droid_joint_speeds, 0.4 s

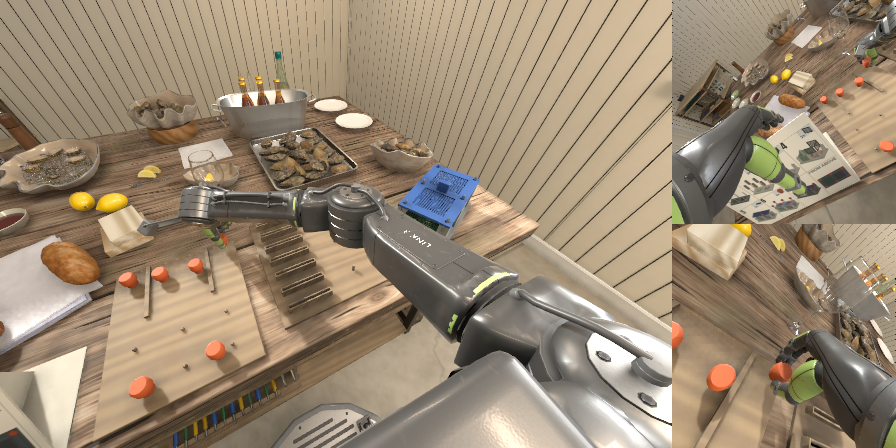R joints 78 -2 -87 58 44 -69 65, 622 70 51, 1 -2 -100, 100 4 1, 24, tips 15 25 124, 24 64 125, 6 64 125, -10 40 63, -21 39 57. L joints 113 93 -71 118 -87 93 -154, 354 414 323, 1 -1 -100, -100 0 -1, 96, tips 15 12 123, 21 -106 124, 4 -106 125, -13 -107 122, -28 -104 102. Torso joints 334. Base. Camera 96 -31 545, 64 -30 -71, -42 -91 0

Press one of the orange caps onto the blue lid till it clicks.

[0.28, 0.03, 0.23, 0.11, 0.18, -0.32, -0.16, 0.90, 0.001, 0.008, -0.003, -0.001, -0.007, -0.003, -0.002, -0.005, -0.003, 0.000, 0.000, -0.011, -0.001, 0.002, -0.008, 0.00, 0.00, 0.00, 0.00, 0.00, 0.00, 0.00, 0.00, 0.000, 0.000, 0.000, 0.000, 0.000, 0.000, 0.000, 0.000, 0.000, 0.000, 0.000, 0.000, 0.000, 0.000, 0.000, 0.000, 0.000, 0.000, 0.000]
